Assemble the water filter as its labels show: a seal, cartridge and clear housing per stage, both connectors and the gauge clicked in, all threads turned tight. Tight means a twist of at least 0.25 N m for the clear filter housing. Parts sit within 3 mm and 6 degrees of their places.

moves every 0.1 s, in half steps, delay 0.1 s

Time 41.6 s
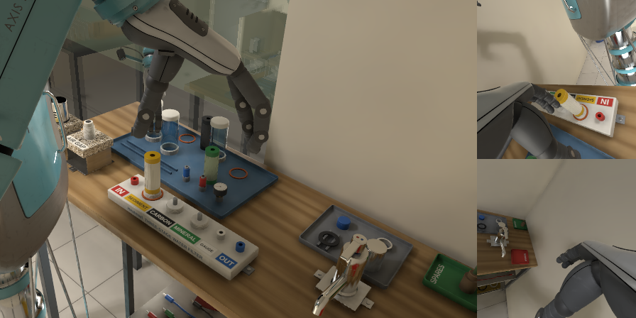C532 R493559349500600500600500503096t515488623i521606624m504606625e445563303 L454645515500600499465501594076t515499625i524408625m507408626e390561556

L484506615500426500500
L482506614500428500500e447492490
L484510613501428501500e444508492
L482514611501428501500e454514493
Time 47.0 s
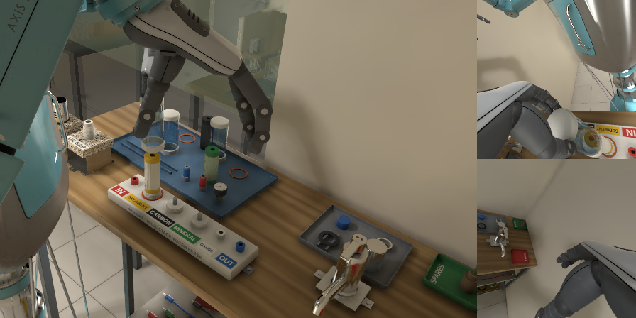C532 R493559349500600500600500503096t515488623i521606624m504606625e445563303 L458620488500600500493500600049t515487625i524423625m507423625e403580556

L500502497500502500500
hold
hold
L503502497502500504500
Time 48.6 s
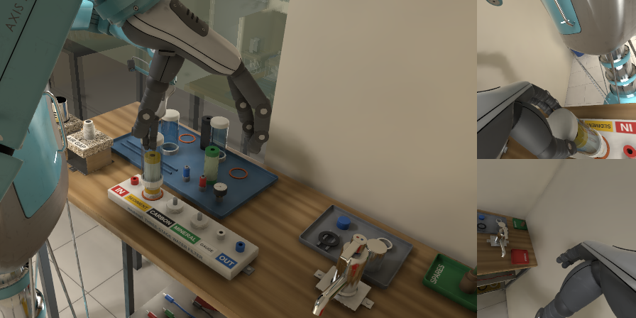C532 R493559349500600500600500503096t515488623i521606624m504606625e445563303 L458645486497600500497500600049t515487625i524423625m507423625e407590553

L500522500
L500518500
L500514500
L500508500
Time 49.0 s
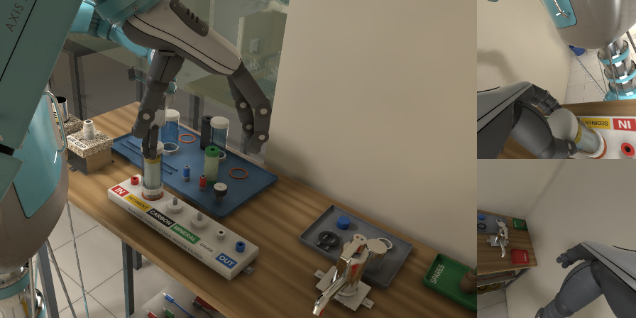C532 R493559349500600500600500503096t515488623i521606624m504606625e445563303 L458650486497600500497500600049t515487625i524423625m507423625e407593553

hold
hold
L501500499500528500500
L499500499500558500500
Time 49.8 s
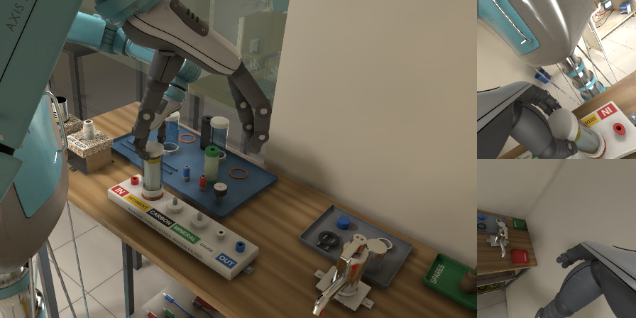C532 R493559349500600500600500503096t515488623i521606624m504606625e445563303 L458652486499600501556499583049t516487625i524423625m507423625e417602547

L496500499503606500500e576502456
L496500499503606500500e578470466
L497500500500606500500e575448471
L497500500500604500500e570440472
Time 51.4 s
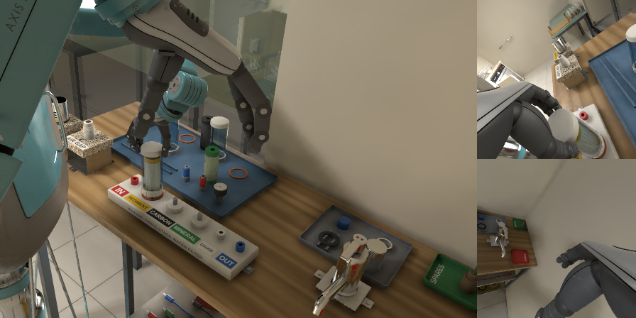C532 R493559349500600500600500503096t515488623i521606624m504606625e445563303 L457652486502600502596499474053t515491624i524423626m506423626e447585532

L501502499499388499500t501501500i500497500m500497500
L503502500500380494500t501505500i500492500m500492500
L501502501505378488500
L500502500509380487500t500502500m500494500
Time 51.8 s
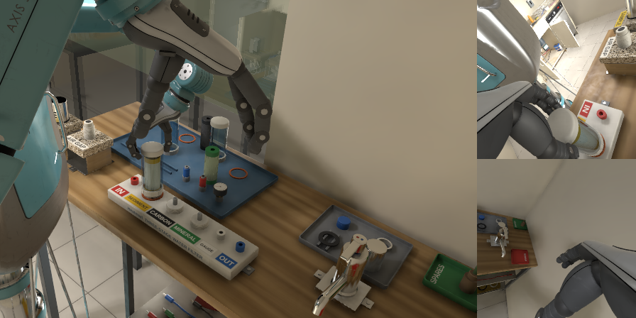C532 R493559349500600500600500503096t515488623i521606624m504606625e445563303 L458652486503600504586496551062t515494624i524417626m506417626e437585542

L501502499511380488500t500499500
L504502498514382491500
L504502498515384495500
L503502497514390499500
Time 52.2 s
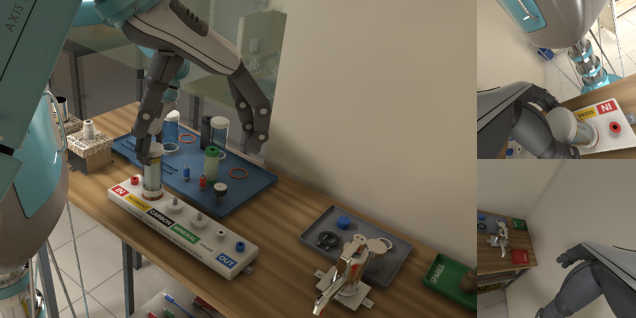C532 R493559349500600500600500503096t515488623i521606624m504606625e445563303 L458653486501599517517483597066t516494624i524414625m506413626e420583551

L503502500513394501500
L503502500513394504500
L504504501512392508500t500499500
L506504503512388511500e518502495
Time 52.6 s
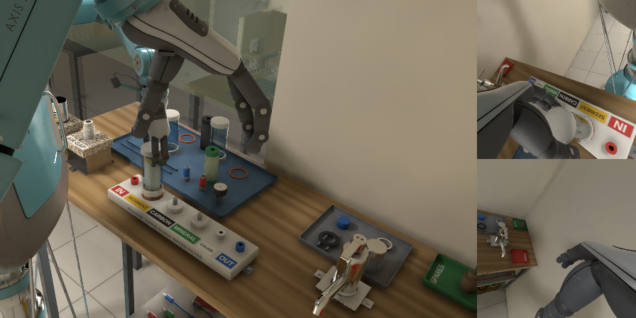C532 R493559349500600500600500503096t515488623i521606624m504606625e445563303 L458653486484596522446473579066t516494624i524414625m506413626e414582553

L506504503510382512500
L504502504506380511500
L500502506502378507500
L499500507500378503500
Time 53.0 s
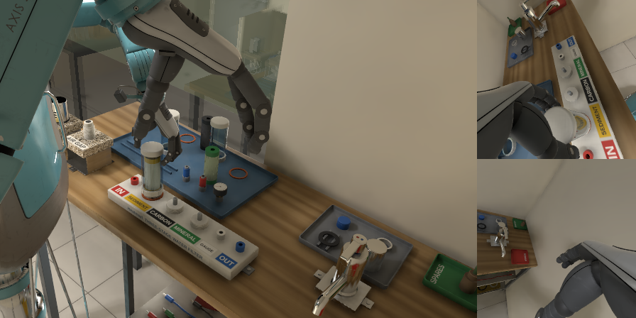C532 R493559349500600500600500503096t515488623i521606624m504606625e445563303 L458654486464593504408463512065t516493624i524414625m506413626e419584551

L499500507500380500500
L497500506500380500500e526512486
L496500504500378500500
L494500503500378500500e530512485
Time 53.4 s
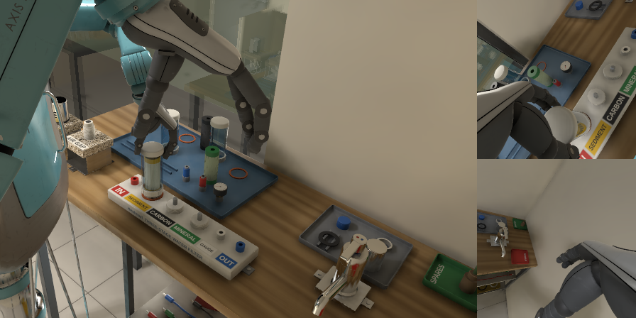C532 R493559349500600500600500503096t515488623i521606624m504606625e445563303 L458654487473593474432463437065t516493624i524414625m506413626e423587549

L493502502500380500500
L496500502500402500500
L499500501500446500500
L500500500
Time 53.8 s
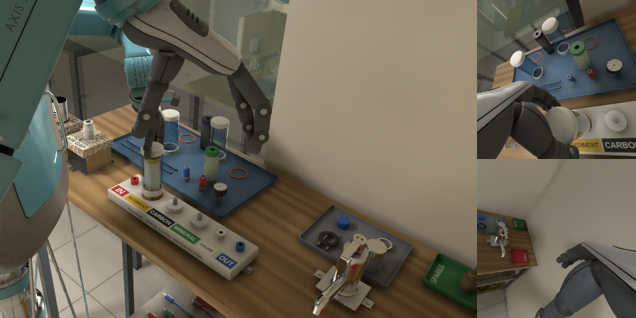C532 R493559349500600500600500503096t515488623i521606624m504606625e445563303 L458654487498593463494463407065t516493624i524414625m506413626e428590546

hold
hold
L501500499500510500500t499495500i500505500m500505500
L503500500500520500500
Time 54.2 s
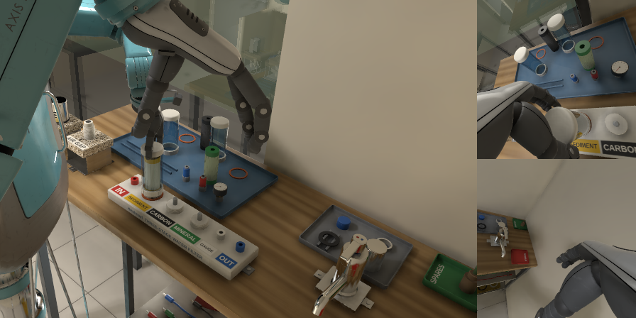C532 R493559349500600500600500503096t515488623i521606624m504606625e445563303 L458654487499593463496463407065t516493624i524414625m506413626e428591545

L503500500500536500500t500495500i500505500m500505500
L503500500500552500500t500499500i499500500m501500500
L504500498500576500500t501486499i499506500m500506499
L506500497500598500500t501472496i499513499m500513497e481478515
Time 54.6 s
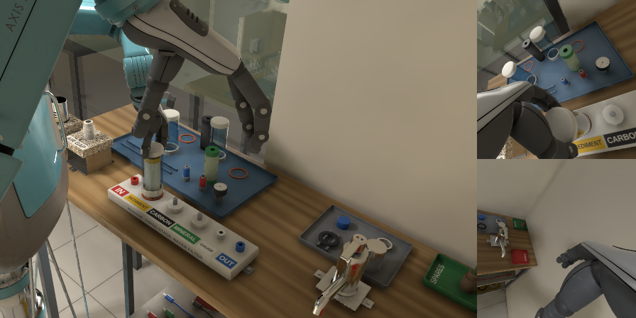C532 R493559349500600500600500503096t515488623i521606624m504606625e445563303 L458654487487593465468463413058t516490624i524417626m506417626e427590546

L504500496500610500500t502463491i499519497m500518495
L504500496499614499500
L503500494500614500500t502464491i498521497m500520495
L501500493499614501500t502465491i498520497
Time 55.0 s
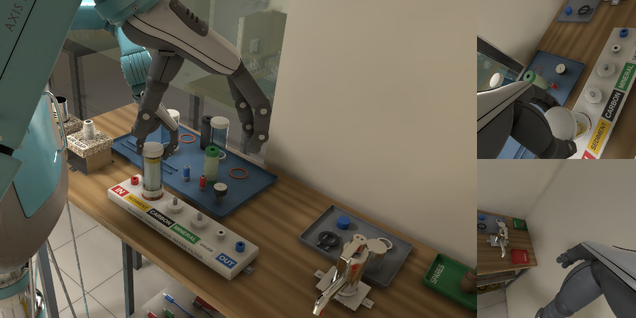C532 R493559349500600500600500503096t515488623i521606624m504606625e445563303 L458654487467593484415464461053t516486624i524418625m506418625e423586549

L501500493499614501500t501469493i498517498m500517496
L498500493499614501500t501476495i499514498m500514497e493482505
L497500494501614501500t501483497i499510499m500510498
L497500494501614501500t501488499i499508500m500508499
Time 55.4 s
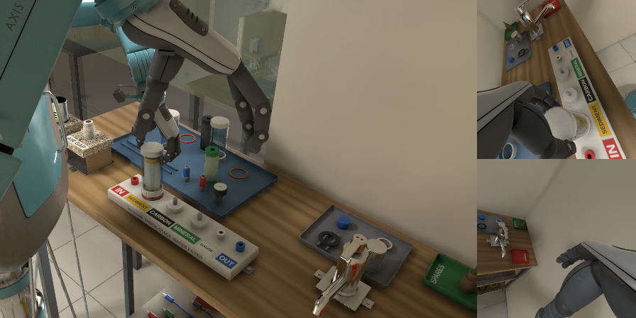C532 R493559349500600500600500503096t515488623i521606624m504606625e445563303 L458654486467593514414464535054t515486624i524418625m506418625e419583551

L494500495501614501500t501491499i499507499m500507499
L493500496501614501500t501489499i499508499m500508499
L491500498501614501500t501482498i499511499m500511498
L493500499501614501500t502473495i499515498m500515496e529492489
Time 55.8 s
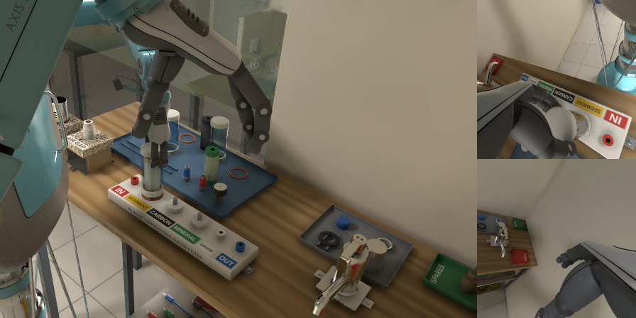C532 R493559349500600500600500503096t515488623i521606624m504606625e445563303 L458654486488593534466464587055t515487624i524418625m506418625e421582551

L492500500501614501500t502467493i498518498m500517496
L492500503503614500500m500518496
L492500503503614500500t502470493i498517498m500517496
L493500505503614500500t503472494i499515498m501516496
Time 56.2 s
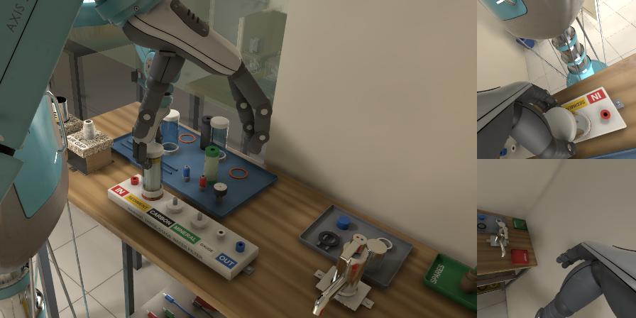C532 R493559349500600500600500503096t515488623i521606624m504606625e445563303 L458654486516593532541464584053t514487624i524419625m505418625e427582548

L495500506501614499500t503474495i499514498m501514497
L496500507503614497500t503477496i499512498m501513497e526492486
L496500507503614497500t502480497i499511499m500511498
L499500507503614497500t502483498i499509499m500509498
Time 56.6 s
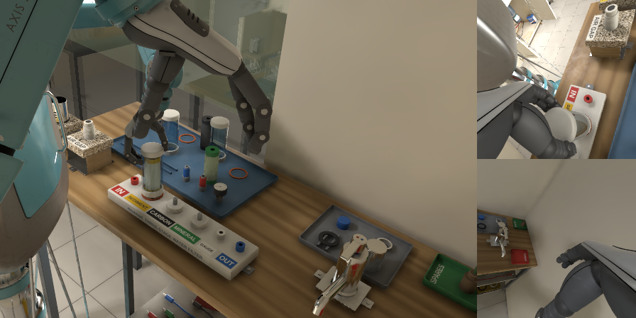C532 R493559349500600500600500503096t515488623i521606624m504606625e445563303 L458654486535593510589464528054t515487624i524419625m506419625e432582545

L500500508503614497500t501484498i499508499
L502500507501606496500
L502498504500568497500t501480497i499510499m501510498
Lt502475496i499512499m501512498
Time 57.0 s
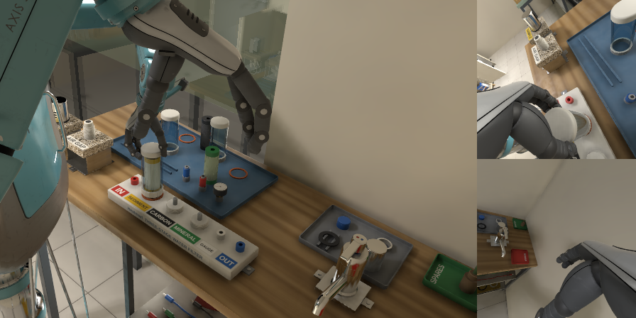C532 R493559349500600500600500503096t515488623i521606624m504606625e445563303 L458655486532593483583463458054t515488624i524419625m506419625e436581543

L500498500500504497500t502472495i499513498m500513497
hold
Lt502474495
L499498501500494497500t501487499i499507500m500507499
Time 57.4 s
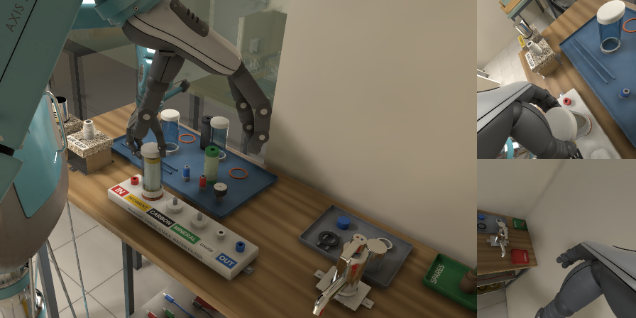C532 R493559349500600500600500503096t515488623i521606624m504606625e445563303 L458655486532593482581463454054t515488624i524419625m506419625e436581543

L500498500499484499500t500501500i500500501m501500500
L499498499499464499500i500499500m500499500e495494506
L499500499499438499500t500501500i500499500m500498500
L498500496499416499500t501501500i500498500m500498500
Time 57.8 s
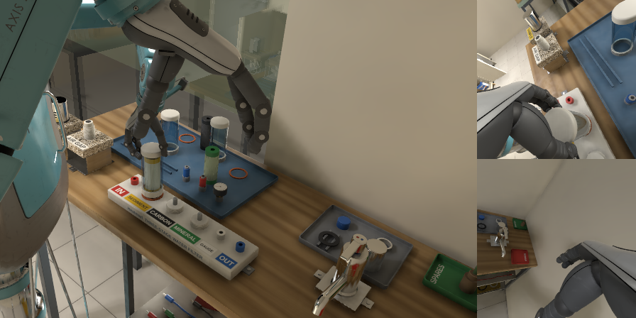C532 R493559349500600500600500503096t515488623i521606624m504606625e445563303 L458654486535593488588463469058t514490624i525418626m506417625e436581543

L500500494499396499500t501502500i500497500m500497500
L501500493500386500500t501504500i499495500m500496500
L503500494500382500500t501503500i499497500m500498500e478498515
L503500494500382500500t500501500
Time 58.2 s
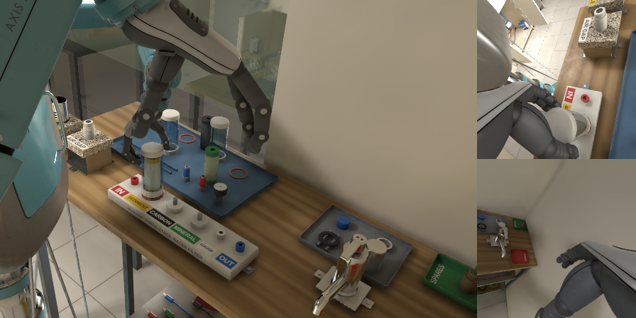C532 R493559349500600500600500503096t515488623i521606624m504606625e445563303 L458654486534593515585463538064t515493624i524414626m506414625e433582545

L504500496500382500500
L506500497499382501500
L507500498499382501500
L507500498500382500500
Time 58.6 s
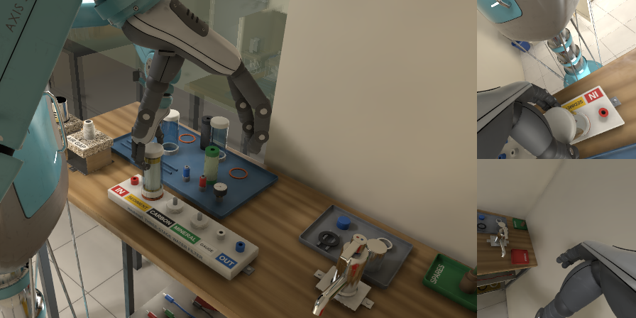C532 R493559349500600500600500503096t515488623i521606624m504606625e445563303 L458654486511593535527463589065t515493624i524413626m506414625e428582548

L506500500500382500500
L504500501499382499500e474498511
L503500503499382499500
L504500504500382500500
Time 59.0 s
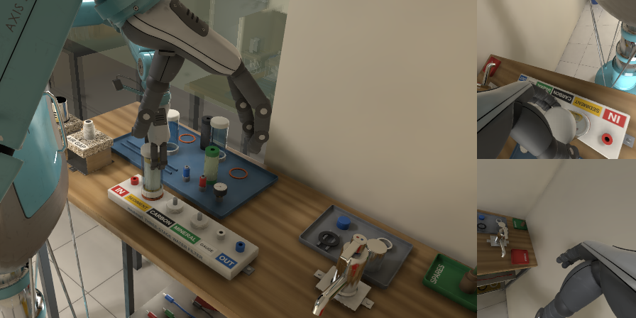C532 R493559349500600500600500503096t515488623i521606624m504606625e445563303 L458654486481593532451463579065t515493624i524413626m506414625e422583550

L506500505499382501500
L503500506499382501500
L500500506500382500500e506506497
L500500506500380500500
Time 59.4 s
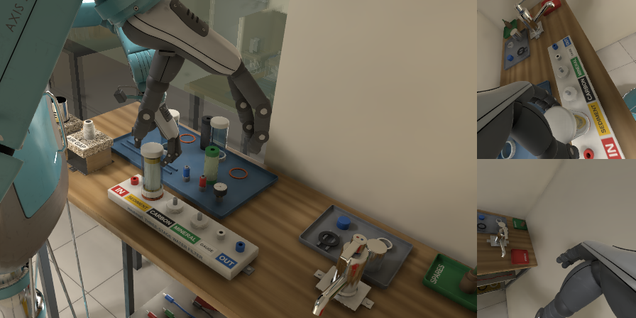C532 R493559349500600500600500503096t515488623i521606624m504606625e445563303 L458654487463593506409463516065t515493624i524413626m506414625e419584551

L500500506500380500500
L497500506500382500500
L496500504500382500500e526514486
L494500503500382500500
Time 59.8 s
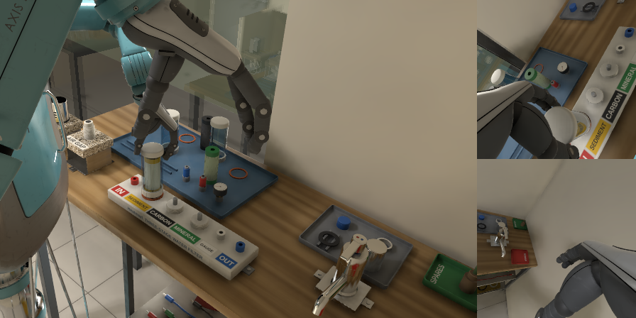C532 R493559349500600500600500503096t515488623i521606624m504606625e445563303 L458654487471593476428463441065t515493624i524413626m506414625e422587549

L494500503500382500500
L496502502500408500500
L499500501500452500500
L500500500
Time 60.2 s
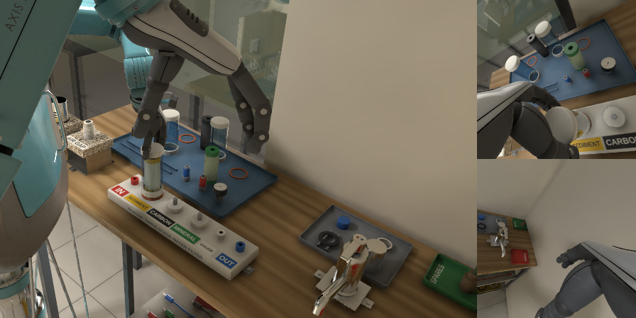C532 R493559349500600500600500503096t515488623i521606624m504606625e445563303 L458655487494593463485462409065t515493624i524413626m506414625e427590546

hold
hold
L501500499500510500500t500495500i500504500m500505500
L503500500500520500500
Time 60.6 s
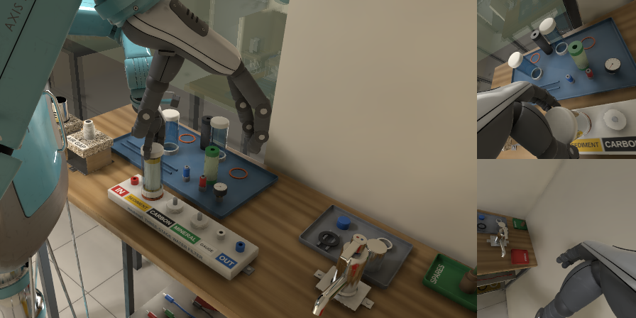C532 R493559349500600500600500503096t515488623i521606624m504606625e445563303 L458654487495593463486462408065t515493624i524413626m506414625e428591546

L503500500500534500500t500495500i500504500m500505500
L503500500500552500500t499500500i500504500m501500500
L504500498500580500500i500500499m501501500e486480512
L504500496500606500500t500486499i500506500m500507499
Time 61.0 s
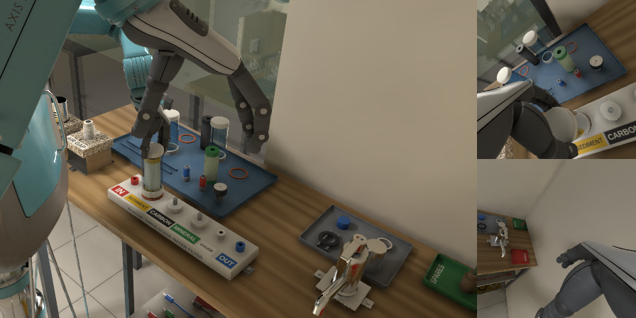C532 R493559349500600500600500503096t515488623i521606624m504606625e445563303 L458655487484593466459463417058t515490624i524417626m506417626e426590547

L504500493499618499500t502472495i499512499m500514497
L503500494499622499500t503462491i499518498m499519495
L501500493500622500500
L501500493500622500500t502464491i498520497m500522494
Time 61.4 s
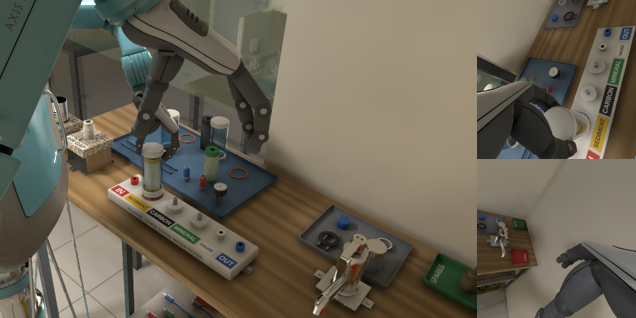C532 R493559349500600500600500503096t515488623i521606624m504606625e445563303 L458655486465593490410463475054t516486624i524418625m506418625e422586550

L498500493499622501500t502466491i498519497m500521494e492482506
L498500493500622503500t502471494i499516498m500517496
L495500493501622501500t501477496i499513499m500514497
L494500495501622501500t501482498i499510500m500512498
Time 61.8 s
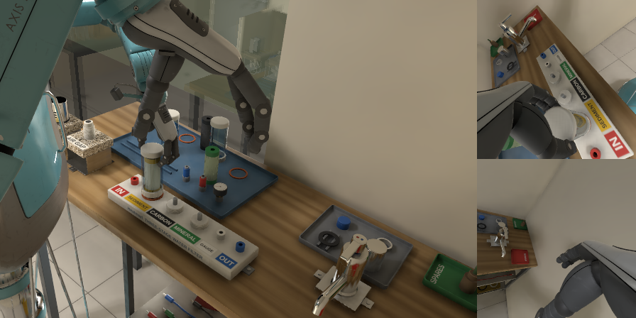C532 R493559349500600500600500503096t515488623i521606624m504606625e445563303 L458655486470593521423464553054t515486624i524418625m506418625e420583551

L493500496501622501500t501487498i499508499m500509498
L491500498501622501500t501490499i500506500m500508499e528496487
L493500499501622501500t501488498i500508499m501509498e532496486
L492500500503622500500t502479497i499511499m500513497
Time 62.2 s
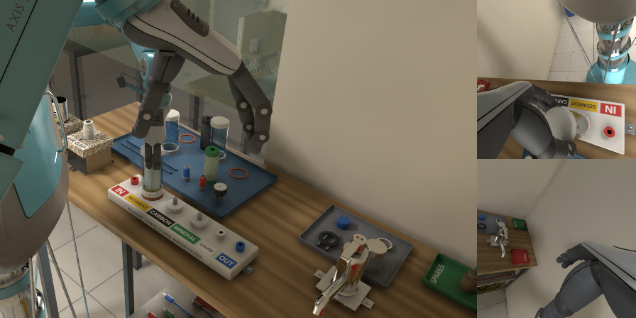C532 R493559349500600500600500503096t515488623i521606624m504606625e445563303 L458655486497593536491464593055t515487624i524418625m506418625e423582550

L492500503503622500500t502468493i499517497m500518495
L492500503503622500500t503464491i498519497m500520495e535496483
L493500505501622499500e533492482
L496500507501622499500t503466492i499516498m500519495
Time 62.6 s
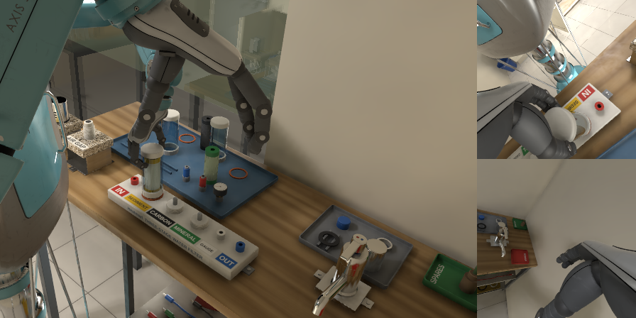C532 R493559349500600500600500503096t515488623i521606624m504606625e445563303 L458655486526593525566464566053t515487624i524419625m506419625e429582547

L496500507503622497500t503469493i499515498m500517496
L498500509503620497500t502475496i499512499m500514497
L499500507503620497500t502481497i499509499m500511498
L500500508501614496500t501486499i499506500m500508499e514490491
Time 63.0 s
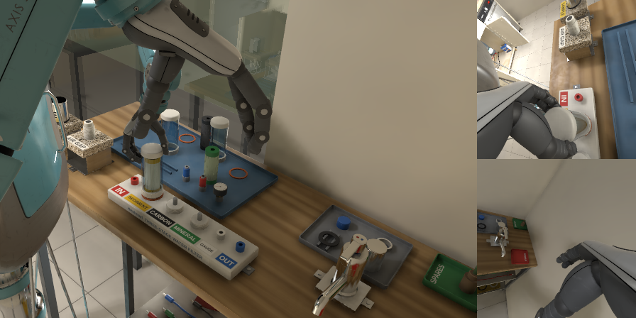C532 R493559349500600500600500503096t515488623i521606624m504606625e445563303 L458655486536593496593464493054t515488624i524419625m506419625e434581544

L500500506501574496500t500489499i500505500m500507499
Lt500487499
L500498500500504497500t500480497i500508499m500509498
Lt501470494i499513498m500514496
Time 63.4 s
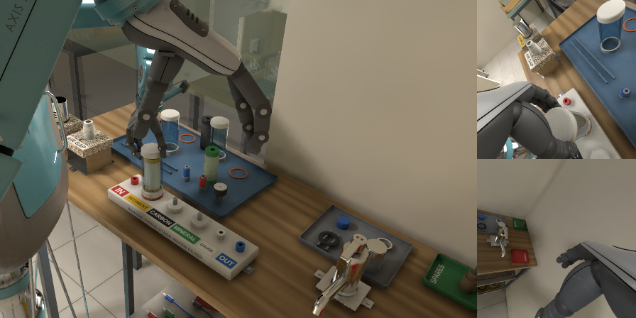C532 R493559349500600500600500503096t515488623i521606624m504606625e445563303 L458655486532593481581463454055t516489624i524419625m506419625e436580542

Lt502463492i498517498m500517496
L500498500499494499500t501482498i499508500m500509499
L500498500499484499500t500501500i500499500m500500501
L499500499500464497500t500502500i500499500m500499500
L499500499500440497500t500503500i500498500m500499500
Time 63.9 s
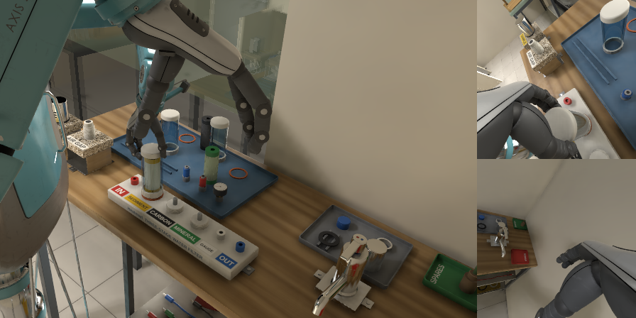C532 R493559349500600500600500503096t515488623i521606624m504606625e445563303 L458655486532593483583464458055t516489624i524419625m506419626e437580542

L498500496499416499500t501502500i500498500m500498499
L500500494499398499500t501502500i500497500m500498500
L501500493500390500500t501503500i500496500m500497500e484498512
L503500494500386500500t500502500i500497500m500497500
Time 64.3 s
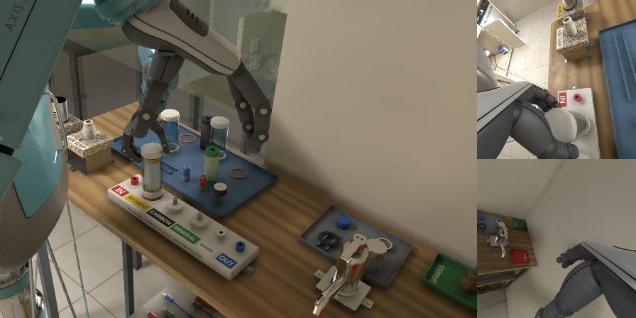C532 R493559349500600500600500503096t515488623i521606624m504606625e445563303 L458655486537593503592463509061t516492624i524416625m506416625e434582544

L503500494500386500500
L504500496499386499500t499500500
L506500497497386500500
L507500498499386501500
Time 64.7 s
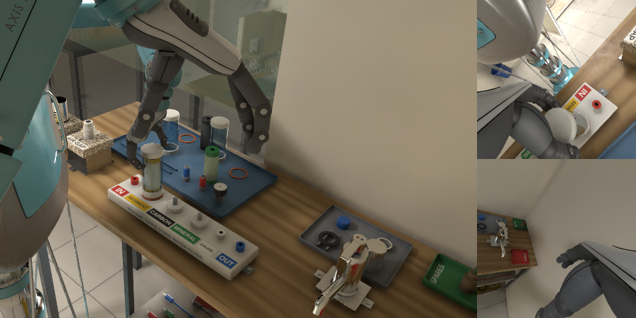C532 R493559349500600500600500503096t515488623i521606624m504606625e445563303 L458655486523593530556462574066t516494625i524413625m506414626e429582547

L507500498500386500500t500499500
L506500500500386500500e475496512
L504500501500386500500
L506500503499386501500
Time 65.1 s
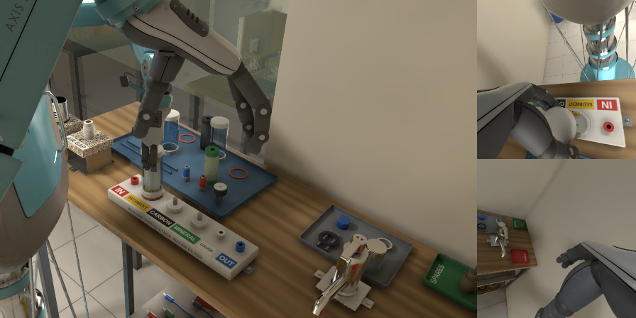C532 R493559349500600500600500503096t515488623i521606624m504606625e445563303 L458655486494593537484463591065t515493624i524413625m506413626e424582550

L504500504497384500500
L503500506500384500500
L502500504500386500500
L503500506500386500500e503508497
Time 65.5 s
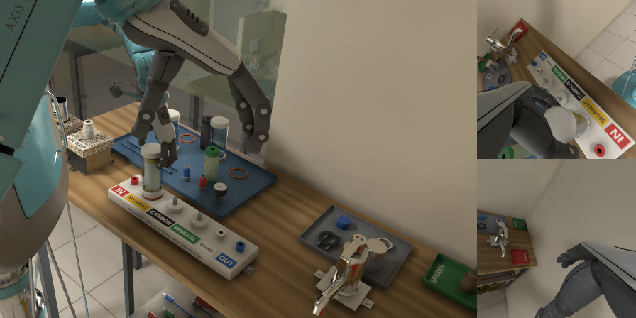C532 R493559349500600500600500503096t515488623i521606624m504606625e445563303 L458655487469593520422463550065t515493624i524413625m506413626e420583551

L500500506500386500500
L500500506500384500500
L499500504499384499500e521512489
L499500504500386500500
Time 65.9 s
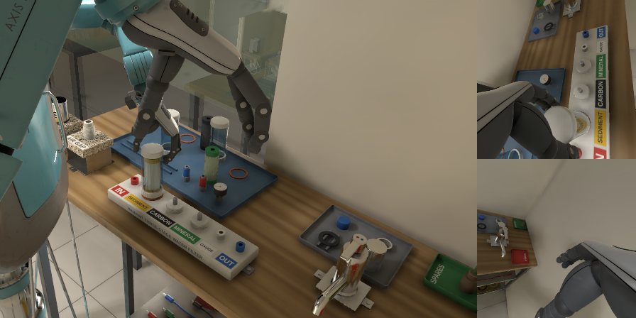C532 R493559349500600500600500503096t515488623i521606624m504606625e445563303 L458655487464593491410463477065t515493624i524413625m506413626e421586550

L496500504500386500500
L494500503500386500500
L496500502500410500500
L499500501500454500500
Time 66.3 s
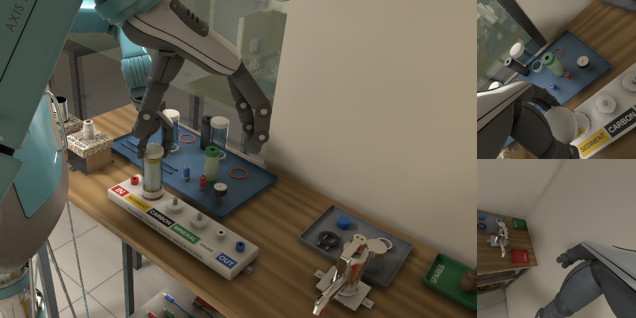C532 R493559349500600500600500503096t515488623i521606624m504606625e445563303 L458655487483593467456463418065t515493624i524413625m506413626e426589547

hold
hold
hold
L501500499500508500500t500495500i500505500m500505500
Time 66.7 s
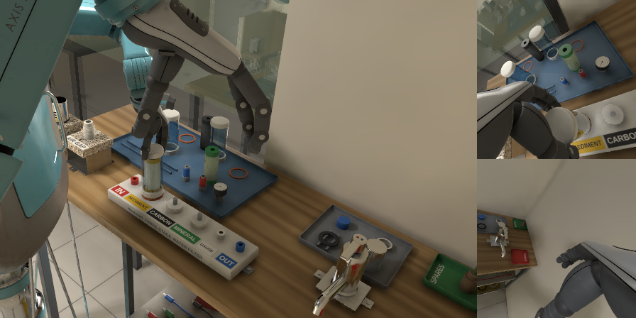C532 R493559349500600500600500503096t515488623i521606624m504606625e445563303 L458655487490593464473463411065t515493624i524413625m506413626e427590546

L501500499500520500500
L501500499500536500500i500505500m501505500e495488506
L501500499500552500500t500501500i500501500m501500500
L503500497500578500500t500487499i499507500m500506499
